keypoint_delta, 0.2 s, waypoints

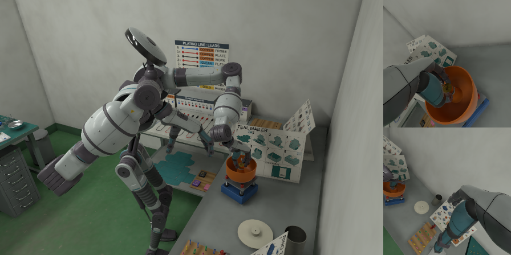R -28 553 788, 1 100 0, 99 -1 -10, 119, tips 21 -14 152, 30 130 154, 6 130 155. L 233 925 1167, 0 100 0, -90 0 -43, 21, tips 21 -39 153, 33 -83 154, 9 -78 154. Base. Camera 1127, -2 51 86, 100 3 0

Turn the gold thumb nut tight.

R500500501501500499501500499t500500500i500500500m500500500 L501499501511500518489500479t504468488i498517495m499514494 B500500500
